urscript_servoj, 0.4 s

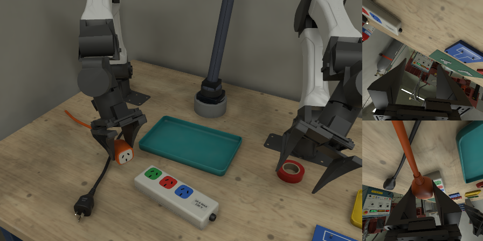R joints 35 11 105 38 74 -29, 362 -60 70, 18 45 -87, -93 38 1, 42. L joints -24 -44 147 32 61 -2, 291 316 111, 76 -18 -62, -3 95 -31, 75. Camera 803 344 566, -72 -40 -57, -49 87 0
servoj([0.6061, 0.1983, 1.8392, 0.6716, 1.2956, -0.5129]) # right
rq_move(114) # right
servoj([-0.4210, -0.7665, 2.5581, 0.5605, 1.0723, -0.0312]) # left
rq_move(0) # left

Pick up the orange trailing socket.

servoj([0.6245, 0.3212, 1.3972, 0.8869, 1.4173, -0.2708]) # right
rq_move(148) # right
